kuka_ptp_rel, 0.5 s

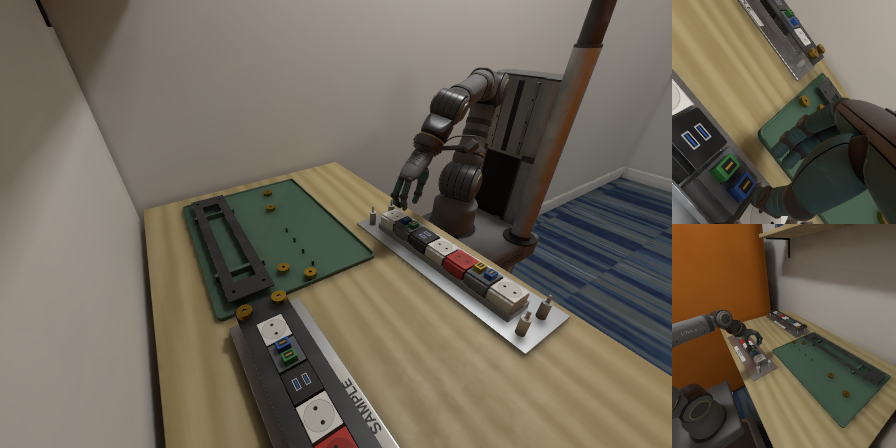R joints -24 -32 -1 126 -13 50 19, 353 102 105, 2 -2 -100, 99 15 2, 28, tips 12 19 105, 17 60 105, 3 60 105. Torso joints 356. Base. Camera 790 554 453, -40 -73 -55, -87 50 -3

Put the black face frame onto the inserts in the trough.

PTP_REL {A1 0.04, A2 0.45, A3 0.09, A4 -0.22, A5 -0.01, A6 -0.16, A7 0.09}
GRIP(27.4)
SET_base({forward 18.5, left 19.6, turn_left 0.00})
